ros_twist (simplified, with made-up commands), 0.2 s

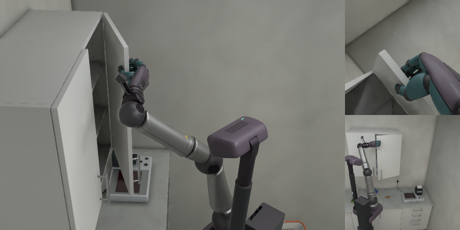R 425 171 1855, 97 -25 -2, -22 -91 34, 15, tips 16 32 124, 21 63 125, 4 61 124, -12 60 122, -28 61 109. Camera -453 1008 2428, 53 -66 -54, -77 -64 3

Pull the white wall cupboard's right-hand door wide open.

twist: {linear: {x: -0.031, y: -0.054, z: 0.002}, angular: {x: 0.20, y: 0.11, z: 0.10}}
gripper: {position: 0.000}
thumb: {thumb_x: 0.001, thumb_y: 0.021, thumb_z: -0.010}
index: {index_x: -0.002, index_y: -0.017, index_z: -0.006}
middle: {middle_x: 0.000, middle_y: -0.009, middle_z: -0.004}
ring: {ring_x: 0.000, ring_y: 0.000, ring_z: 0.000}
little: {little_x: 0.000, little_y: 0.000, little_z: 0.000}
